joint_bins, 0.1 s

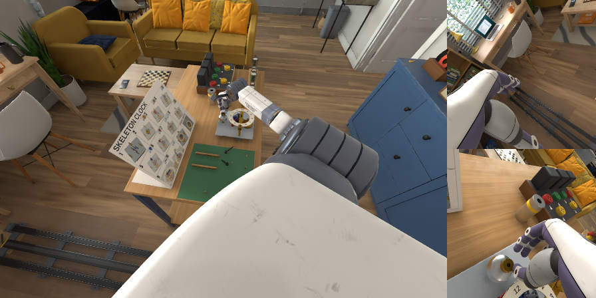R joints 7 47 5 75 35 -54 17, 526 -606 104, 0 0 -100, 88 -47 0, 17, tips 13 33 123, 24 65 125, 6 65 125, -10 40 66, -21 39 60. L joints 95 43 -68 113 68 -97 64, 540 150 493, 0 0 -100, -100 0 0, 96, tips 15 12 123, 21 -106 124, 4 -106 125, -13 -107 122, -28 -104 102. Torso joints 837. Base. Head -52 55. Camera 95 -57 738, 36 -45 -82, -78 -62 0

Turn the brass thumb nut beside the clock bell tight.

128 127 127 131 126 127 131 63 128 128 128 128 128 128 128 128 128 128 128 128 128 128 128 128 128 128 128 128 128 128 255 128 128 128 128 128 128 128 128 128 128 128 128 128 128 128 128 128 128 128 128 128
